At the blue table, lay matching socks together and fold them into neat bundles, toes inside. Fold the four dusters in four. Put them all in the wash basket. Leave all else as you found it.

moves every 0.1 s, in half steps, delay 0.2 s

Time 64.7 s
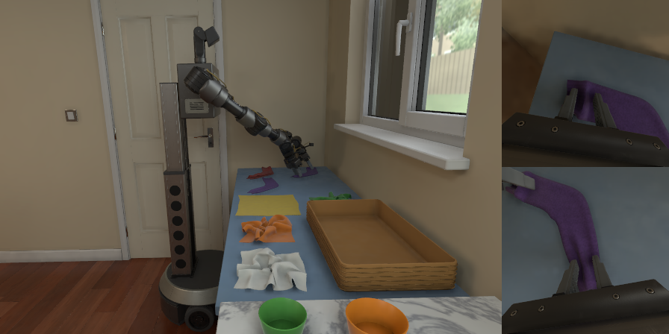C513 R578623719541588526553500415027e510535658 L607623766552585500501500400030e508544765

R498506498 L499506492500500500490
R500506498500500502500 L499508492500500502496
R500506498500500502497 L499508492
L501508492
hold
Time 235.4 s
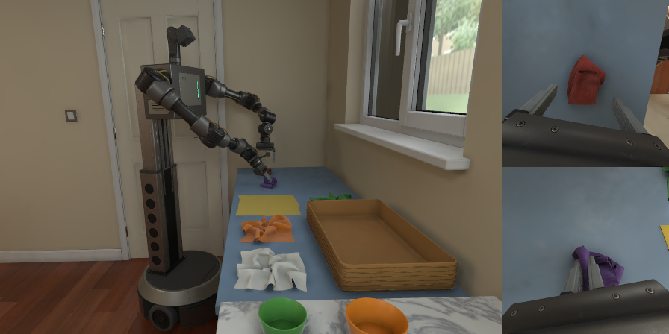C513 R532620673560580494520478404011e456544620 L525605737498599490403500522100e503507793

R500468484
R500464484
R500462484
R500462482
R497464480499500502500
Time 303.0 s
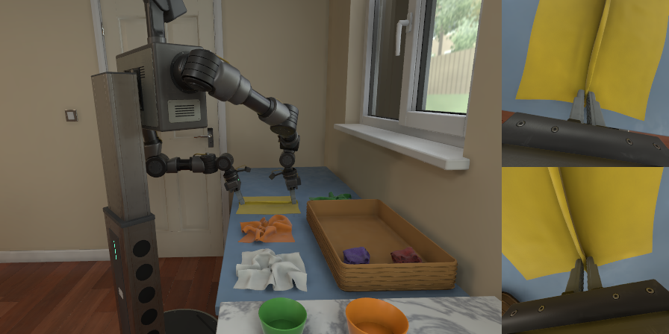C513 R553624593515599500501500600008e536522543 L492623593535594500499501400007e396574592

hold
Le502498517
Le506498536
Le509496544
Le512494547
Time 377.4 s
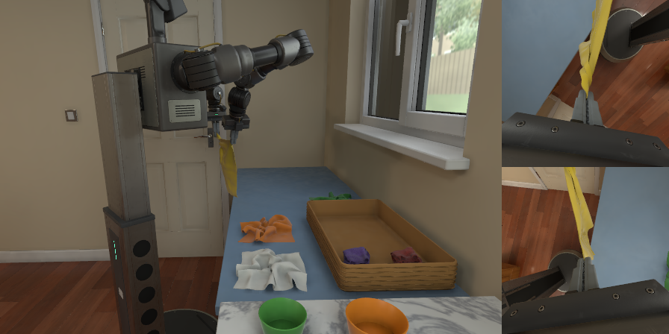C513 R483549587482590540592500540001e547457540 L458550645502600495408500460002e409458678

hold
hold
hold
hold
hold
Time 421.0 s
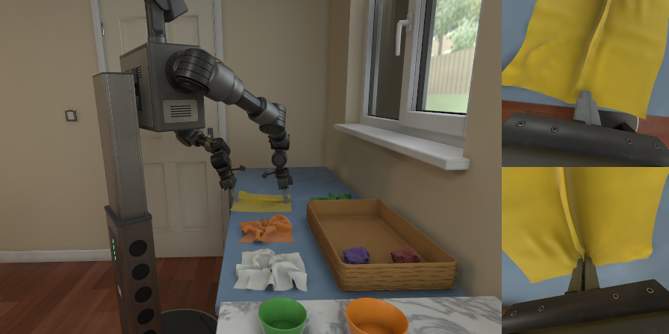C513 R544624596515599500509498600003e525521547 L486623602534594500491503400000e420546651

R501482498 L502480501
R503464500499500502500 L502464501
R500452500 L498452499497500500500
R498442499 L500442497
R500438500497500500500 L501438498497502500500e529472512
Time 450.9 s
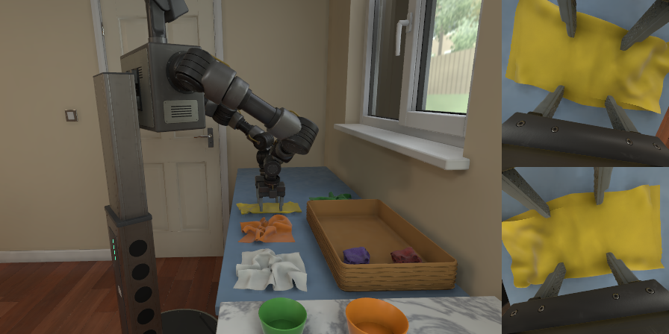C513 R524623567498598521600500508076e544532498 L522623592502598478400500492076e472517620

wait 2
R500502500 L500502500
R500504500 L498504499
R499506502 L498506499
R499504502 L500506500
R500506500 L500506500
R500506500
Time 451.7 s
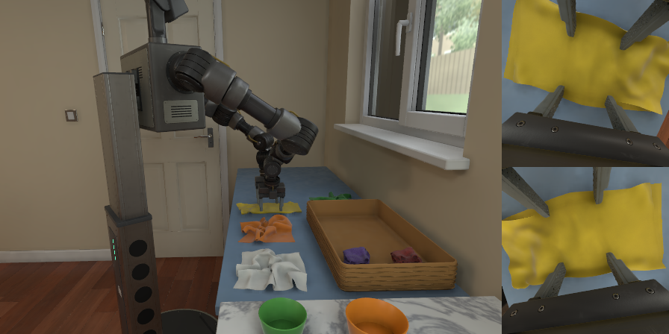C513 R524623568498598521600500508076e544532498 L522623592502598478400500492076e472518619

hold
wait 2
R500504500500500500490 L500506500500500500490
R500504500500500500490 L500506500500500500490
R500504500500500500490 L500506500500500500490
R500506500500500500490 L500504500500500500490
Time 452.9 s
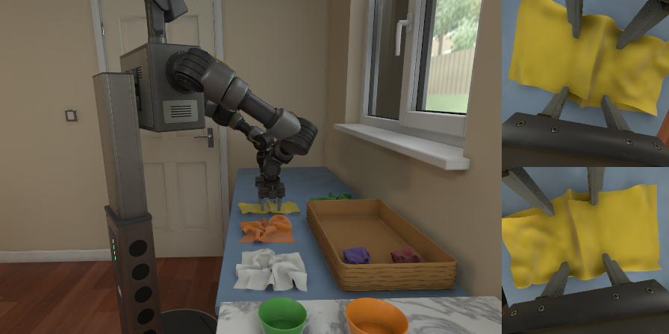C513 R524623568498598521600500508061e544532498 L522624592502598478400500492061e472518619

hold
L500504500
R500504500
L500506500
hold
R500506500
hold
L500504500
hold
R500504500 L500506500
hold
hold
R500506500
hold
L500504500
hold
R500504500 L500506500
hold
hold
R500506500
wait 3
L500504500
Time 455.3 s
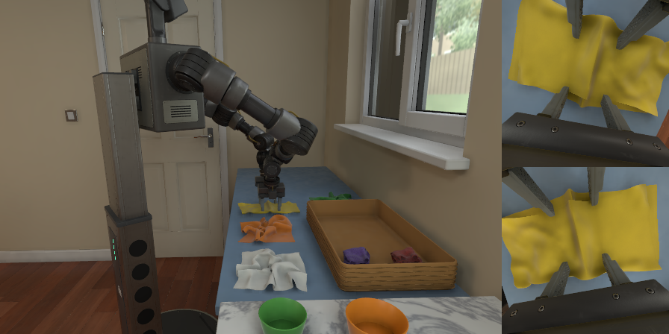C513 R524623568498598521600500508061e544532498 L522624592502598478400500492061e472518619

R500504500
L500506500
R500506500
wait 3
R500504500
hold
R500506500 L500504500
hold
hold
L500506500
R500504500
hold
R500506500
hold
hold
L500504500
hold
L500506500
R500504500
hold
hold
R500504500500500500490 L500506500500500500490
R500506500500500500490 L500506500500500500490
R500506500500500500490 L500506500500500500490
L500504500500500500495
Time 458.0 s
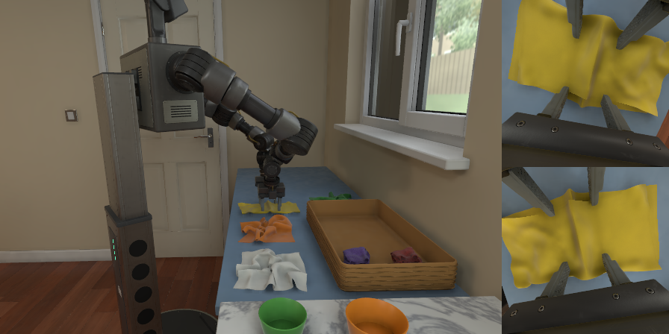C513 R524623568498598522600500508051e544532498 L522624592502598479400500492054e472518619

hold
L502506501
R501504498500500500497
R501504498500500500490
R503506500
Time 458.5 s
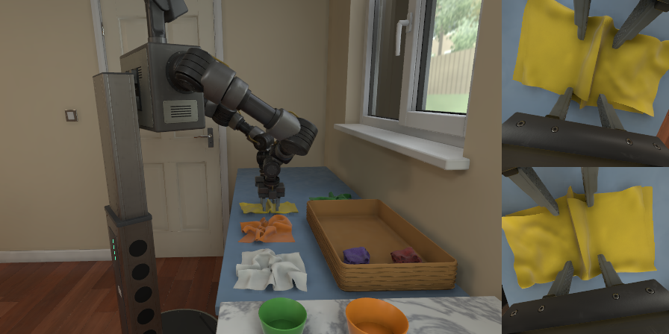C513 R524623568498598522600500508043e544532498 L522624592502598479400500492046e472518618

R502506501500500500509
hold
hold
hold
hold
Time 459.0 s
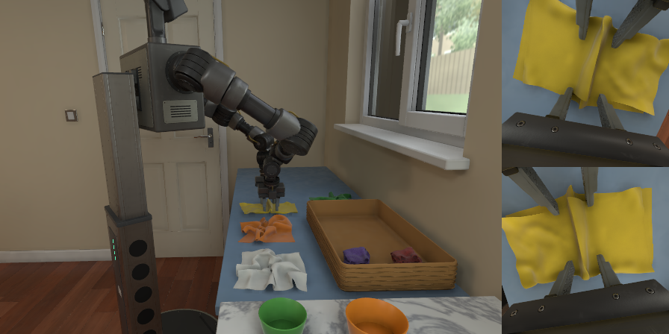C513 R524623567498598522600500508045e544532498 L522624592502598479400500492046e472518618

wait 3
R502504501
hold
hold
R502506501 L499504502
hold
L502506501
hold
R500504500
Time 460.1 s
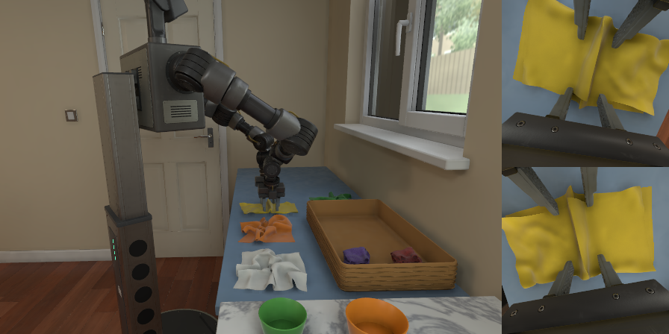C513 R524623567498598522600500508045e544532498 L522624592502598478400500492046e472518619

hold
R502506501
hold
hold
hold
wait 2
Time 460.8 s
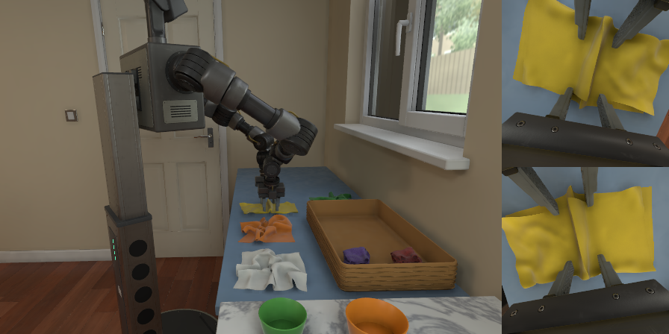C513 R524623568498598522600500508045e544532498 L522624592502598479400500492046e472518619

hold
R502504501
hold
hold
hold
R502506501
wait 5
R502504501
hold
hold
hold
R503506500 L500504500
hold
L502506501
hold
R502504501
hold
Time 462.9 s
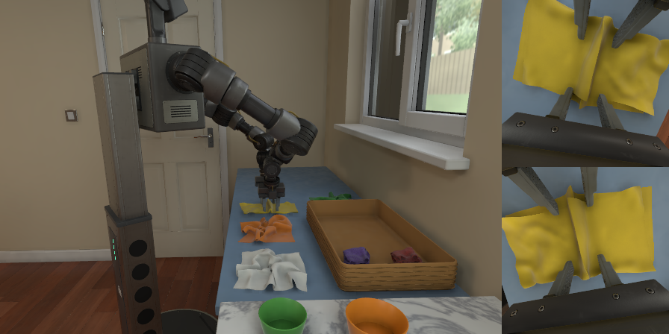C513 R524623567498598522600500508045e544532498 L522624592502598479400500492046e472518619

R502506501
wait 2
R502506501500500500490 L500506500500500500490
R502504501500500500490 L500506500500500500490
R502504501500500500490 L502506501500500500490
R501506498500500500495 L502506501500500500494
hold
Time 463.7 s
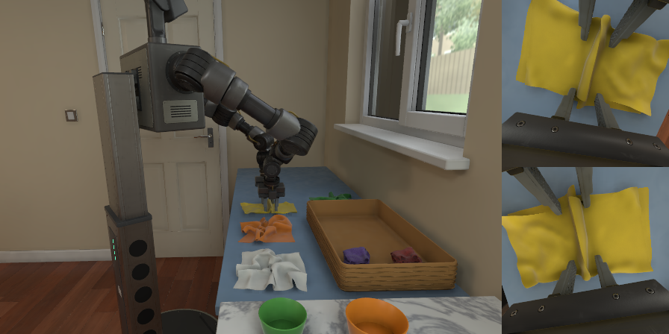C513 R524623568498598522600500508035e544532498 L522624592502598479400500492030e472518619

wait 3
R500504500
hold
R502506501 L499504502
hold
L500506500
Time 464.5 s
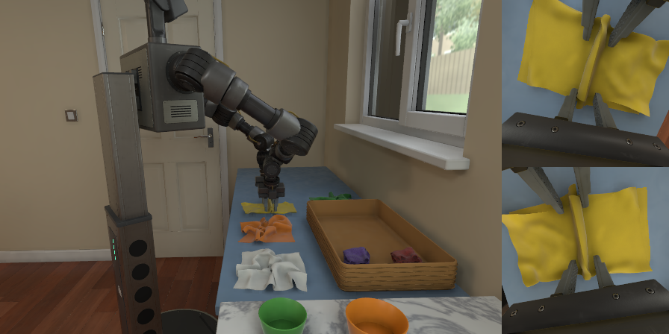C513 R524623567498598522600500508031e544532498 L522623592502598479400500492030e472518619

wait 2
R500506500500500500490 L500506500500500500490
R500506500500500500490 L500506500500500500490
R502504501500500500490 L500506500500500500490
R502506501500500500490 L500506500500500500491
hold
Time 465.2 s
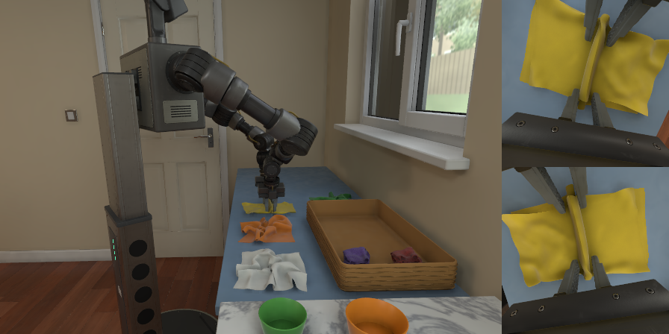C513 R524623567498598522600500508021e544532498 L522624592502598479400500492020e472518619

hold
R501504498
hold
R503506500
hold
L500504500
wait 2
R501506498500500500493 L500504500500500500493
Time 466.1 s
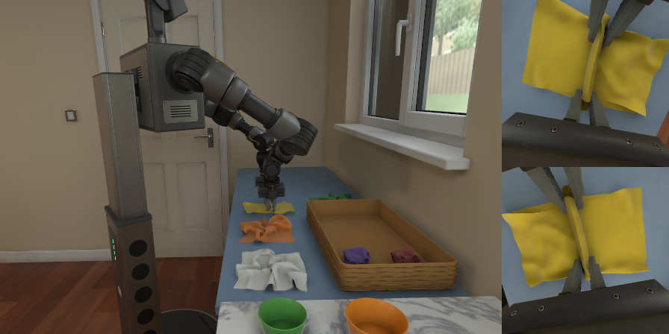C513 R524623568498598522600500508014e544532498 L522624592502598479400500492015e472518619

R501506498500500500493 L500504500500500500493
R503506500500498500493 L500506500500500500493
R503506500500498500494 L502506501500500500495
L502506501500500500495
hold
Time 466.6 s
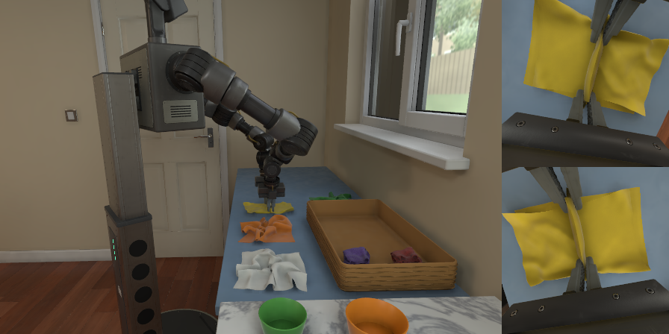C513 R524623568498598522600500509006e544532497 L522624592502598479400500492004e472518619

hold
hold
L499506502500500500490
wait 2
R501504498
hold
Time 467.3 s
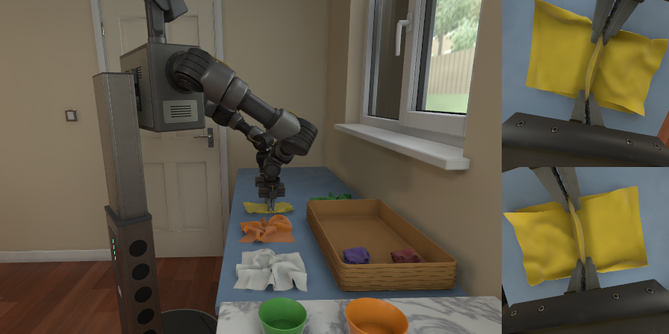C513 R524623568498597522600500509004e544532497 L522623592502598479400501492004e472518619

R503506500
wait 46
R501494498 L499494502
R501480498 L500480503
R502462501498500499500 L502462504499500502500
R500450500 L499450502
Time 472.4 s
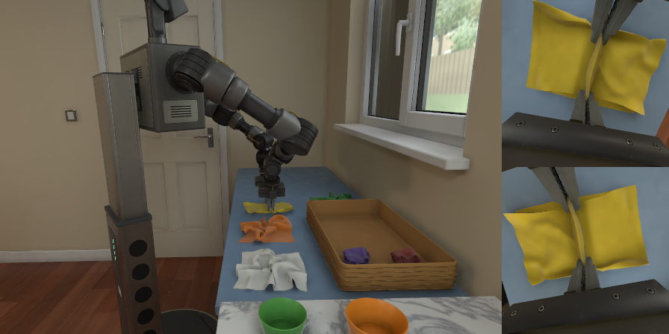C513 R524621568498598522600500509004e544532497 L522621592502598479400500492004e472516621

R500442500 L499440502
R502438501 L499438502
R502438501 L499436504499498502500
R503438503500498500500 L500436506499496502500
R505438507499494502500 L499436507500494500500
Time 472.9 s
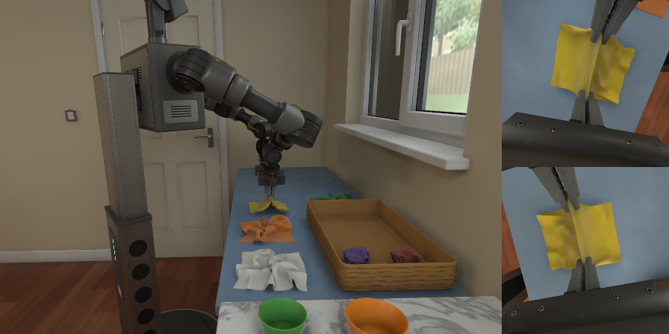C513 R524605568499598522600499509004e548525498 L522605593502598478400500491004e473506629

R506440508497490500500e520452517 L498438509500492500500
R509438511498484499500e523434525 L496438510500484500500
R512440513500480500500e523432520 L496440510499480502500
R512448513499480502500e520436517 L495448512500480500500
R511456512499482502500e515444516 L496456510502482501500
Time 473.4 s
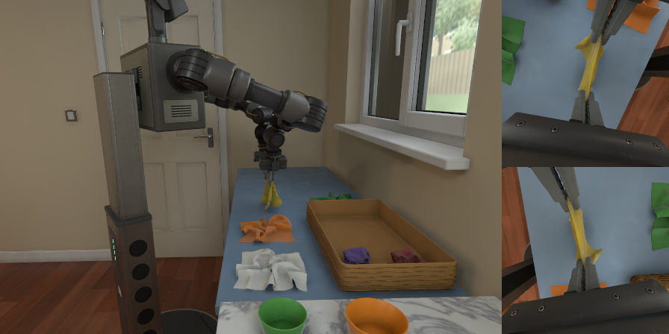C513 R527589571496598521598500521004e554511502 L521589595505597478402500479004e471496638

R509468508500486500500e509458514 L499468507502486501500
R506480505500492500500 L499480504499492502500
R503490503 L500490503
L499496502500498500500
hold
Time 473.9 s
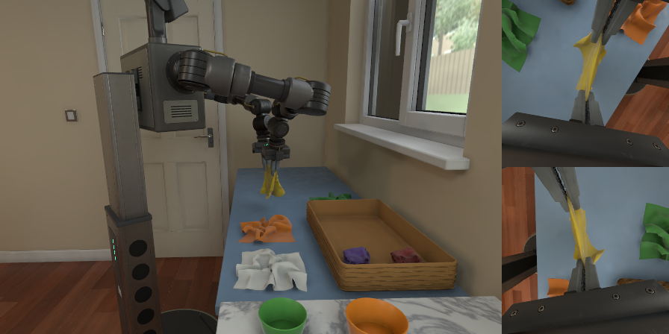C513 R528583573494598521596500529004e556502504 L521583596506597478404499471004e469492642

L500500500
hold
hold
R500500497
hold
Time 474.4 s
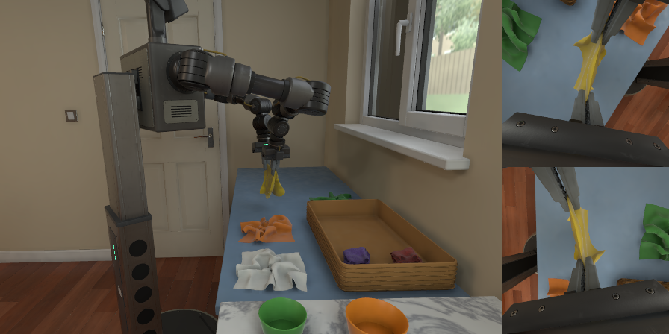C513 R528583573494598521596500529004e556502504 L521583596506598479405500470004e469492642

hold
hold
hold
hold
hold
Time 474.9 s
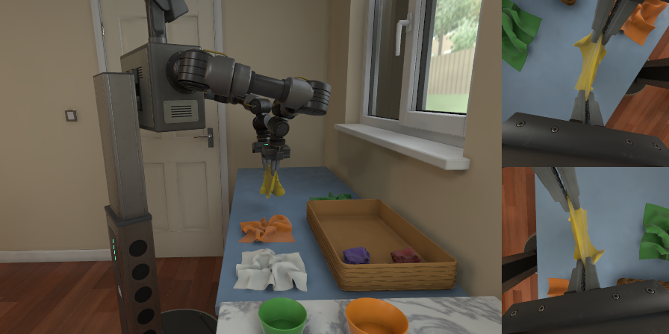C513 R528583572494598521596500529004e556502504 L521583596506598479405500470004e469492642

hold
hold
hold
hold
hold
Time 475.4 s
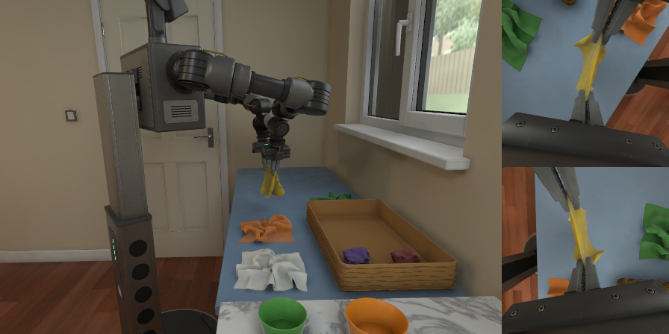C513 R528583572494598521596500529004e556502504 L521583596506598479405500470004e469492642

hold
hold
hold
R489500498500492500500 L483500498500494500500e491494513
R474498499500486500500 L464498495500486500500
R460498500498478499500 L444498494500478500500
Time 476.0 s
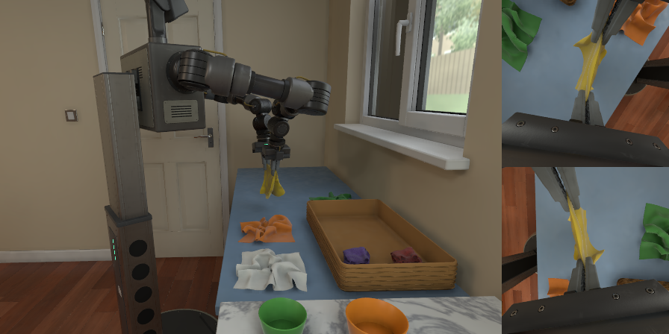C513 R528583572493598521595500531004e556502504 L520583596506598479405500469004e469492643

R452498500498474499500 L432498493500474500500
R448498502500472500500 L426498491500474500500
R448498502499472502500 L426498488500474500500
R448498499499472502500 L426498488502472501500
R450498499500474500500e494490532 L430498489500472503500
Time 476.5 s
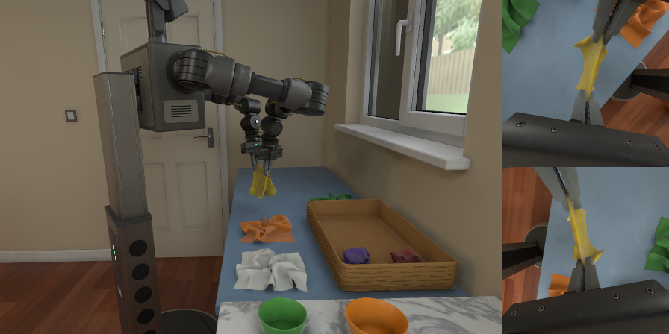C513 R516583573489598518586500552004e554503510 L503583594512598481414501449004e461495653

R460498500500478500500e496480529 L444498491499478502500
R473498500500484500500e497482521 L460498494500486500500
R486498501e499490510 L479500497
L493500499502498501500
hold
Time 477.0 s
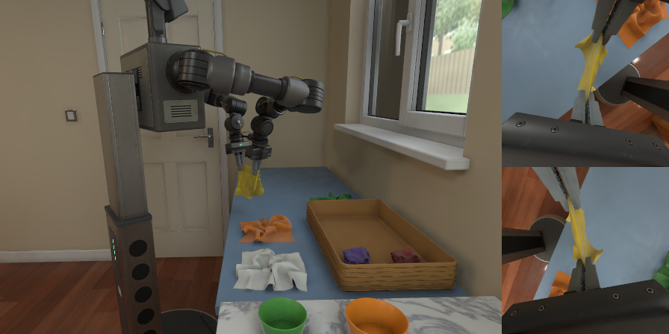C513 R507582573486598516576500565003e553500516 L491582592515598483424500436004e457497656

hold
hold
R500500500
B501500496
B505500487
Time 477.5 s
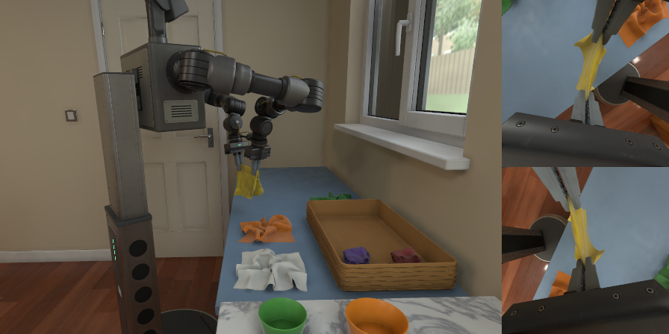C513 R507582573486598516576500565003e553500516 L491582592514598484424500435004e457497656

B509500474
L504502498 B513500461
R505502497 B516499450
B520499440
B523499434
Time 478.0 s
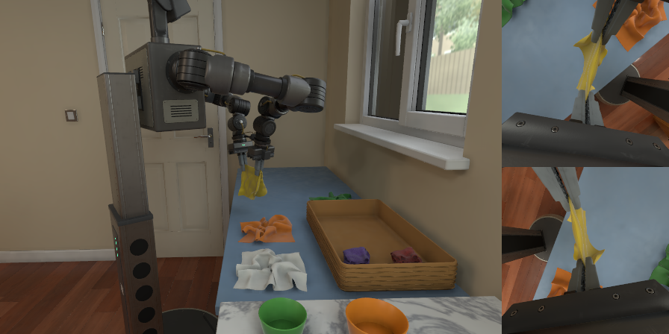C513 R514582567488598517581500558004e556500503 L499582587513598483418500442004e476497653

B525498429
R501500498 L500500500 B525498424
B526498423
B526498425
B525498425
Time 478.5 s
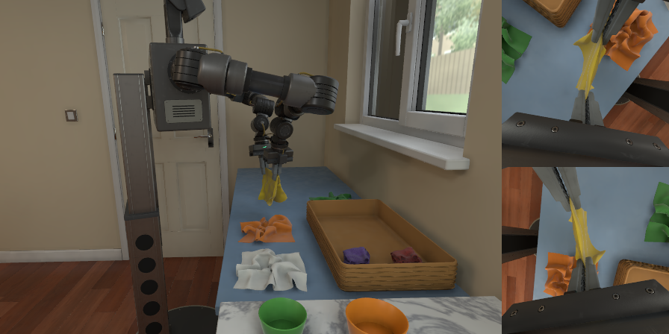C513 R533583542493598520595500532003e555500472 L526583566507598480405500468004e518497638

B523498431
B521499438
B519499446
B515499456
B511499467
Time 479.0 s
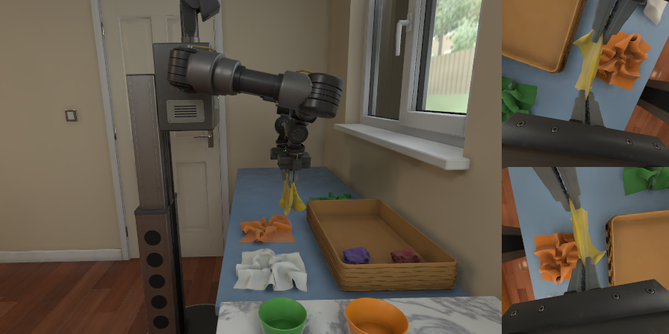C513 R544583518498598522600500508003e548500445 L542582543502598479400500492004e553497615

R498498502 L498498504 B507500479
B503500491
R498498504 L498498506
hold
hold
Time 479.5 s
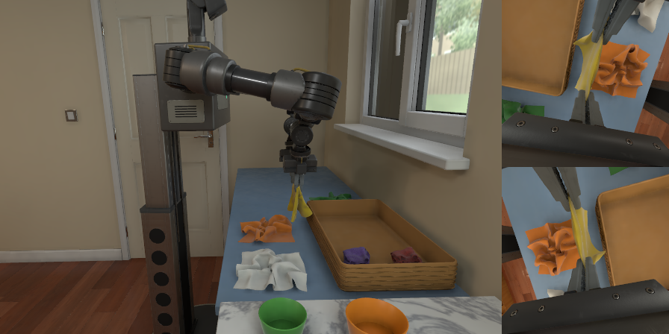C513 R545582511500598522600500501003e544500438 L546582536500598479400500499004e561497607

hold
hold
R500500500
hold
hold
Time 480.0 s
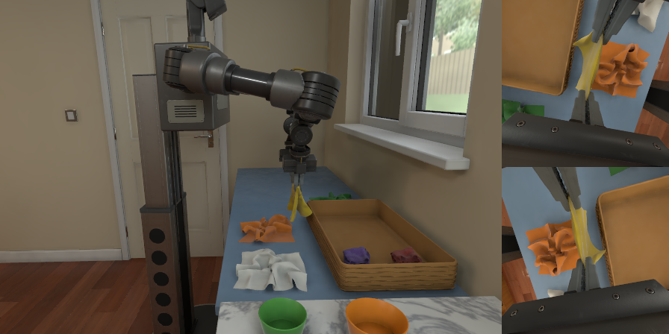C513 R545582511500598522600500501003e544500438 L545582536500598479400500499004e561497607

hold
hold
hold
hold
hold
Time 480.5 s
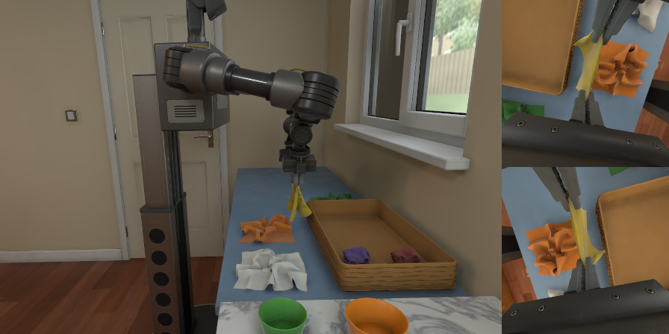C513 R545582511500598522600500501003e544500438 L545582536500598479400500499004e561497607

hold
hold
hold
R500510498 L500510498
R502522498 L500522498
R508534498 L506534498
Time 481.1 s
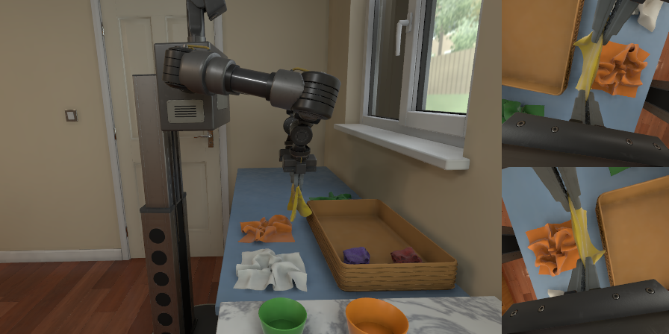C513 R545583511500598522600500501003e544500438 L545583536500598479400500499004e561498607

R514540498 L514540498
R526542499 L526542499
R538538499 L536538499
R546530499 L546530501498500500500
R550524501 L552524501
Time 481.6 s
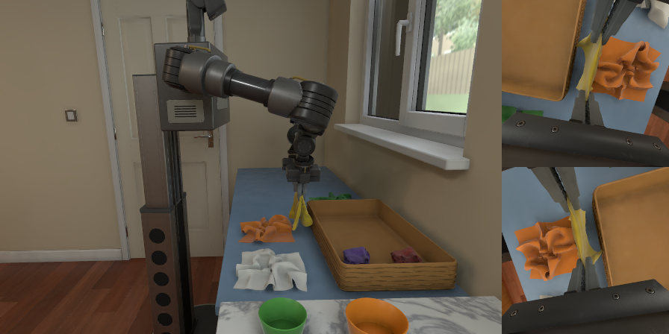C513 R551593511500598521600500501003e543507439 L550593536500598479400500499004e559504607

R552520501 L554520501
R554520501 L554520501
R552524499 L552524499
R550526499 L548526499e500504484
R548528501 L548528501
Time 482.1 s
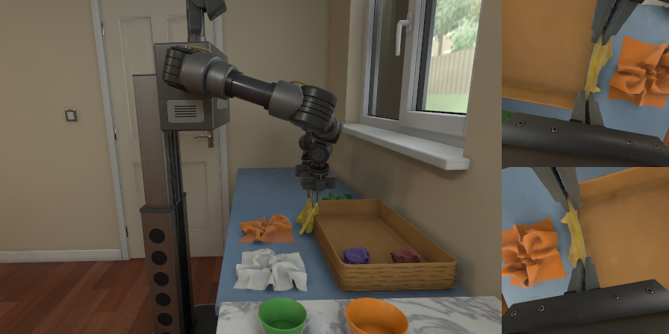C513 R564599511499598521600500501003e544509444 L564599536500598478400500499004e559507607

R550530501 L550530501
R548530501 L548530501500500500500
R548530501 L546532501
R546532499500502502500 L546532501500500502500
R544536499500500504500 L544534501500500504500
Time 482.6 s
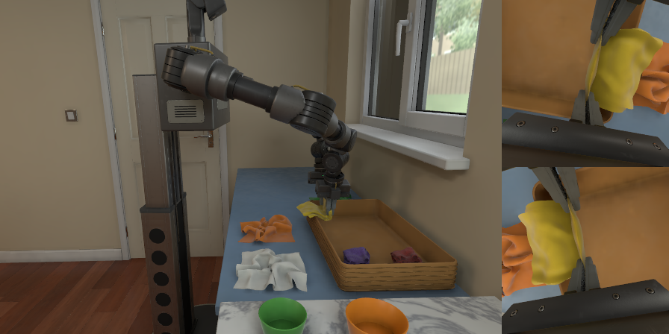C513 R577607511499598522600501501003e545512452 L577607536499598478400499499004e558510601

R544534501500500506500 L544534501500500506500
R544532501500500506500 L544532501500500506500
R540528501500500506500 L540526501500500504500
R534524499500502504500 L534522501502500504500
R524518497498502504500e486516592 L526516501502500504500
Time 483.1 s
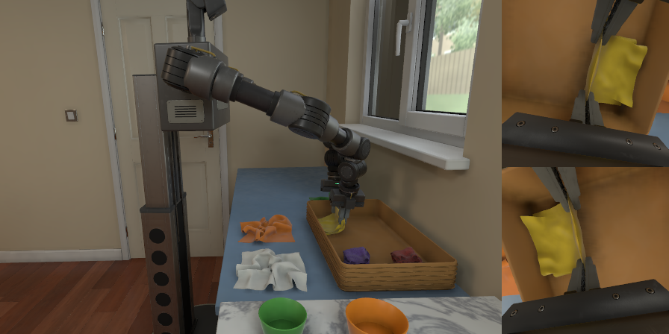C513 R588616511493597522600506501003e546516472 L588616536494597478400494499004e555514589

R518508498e480516578 L518508498
R514500500e487510546 L508504500500500500500
R506500500500500498500e494506516
hold
hold
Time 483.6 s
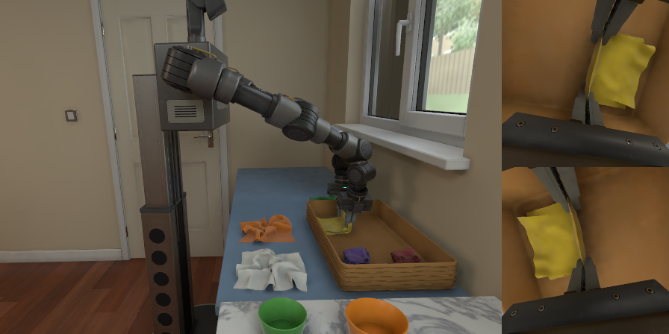C513 R592618511492597522600508501003e543519488 L592618536492597478400492499004e553517579

R504500498500500498540 L504500500500500498540
R510500500500500496540e504496490 L510500500500500496540
R516500500500500492540e506494486 L518500500500500494540
R522500500500500490540e504494486 L522500500500500490540
R524500501500500490527e502498492 L522500498500500490527
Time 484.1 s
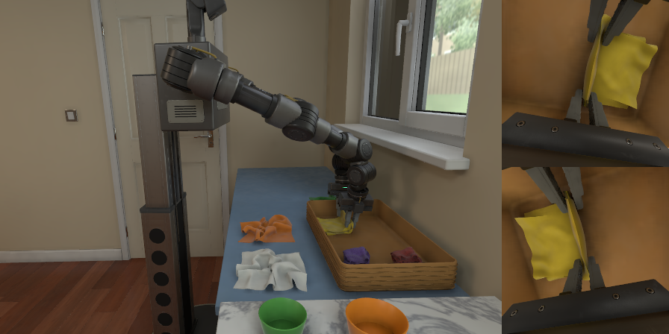C513 R594618511495597522600505501027e543519486 L594618536495597478400495499028e552517579

R522500500500500490500e500502498 L522500500500500490500
R518500500500500492500e500502500 L518500500500500492500
R512500500500500494500 L512500500500500494500
R506500500
hold
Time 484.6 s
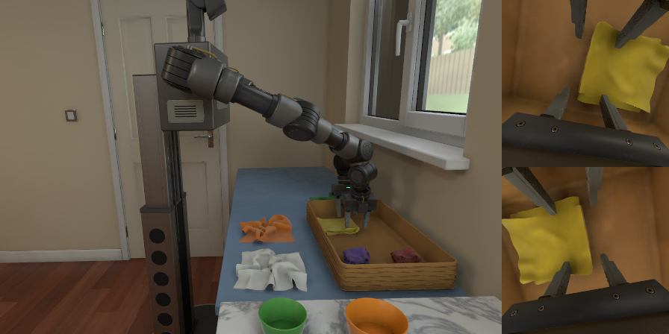C513 R599618511502598522600498501054e543519485 L599618536502598478400502499055e552517579

L500500500
hold
R500498500500500500477 L500496500500500500477
R498486500 L498484500
R498468500 L498466500
R496448500 L496450502
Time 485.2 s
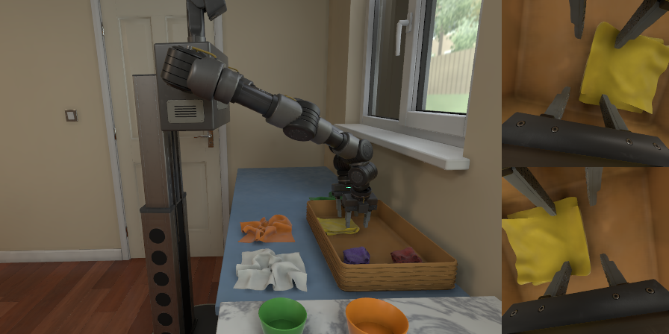C513 R599617511503598522600497501039e544517483 L599617536503598478400503499037e553516580

R490436500 L490436500
R474432497 L474434501e525450559
R454438495500500502500 L454440503
R434454493 L434456505500500502500
R420472492500500504500 L422472504
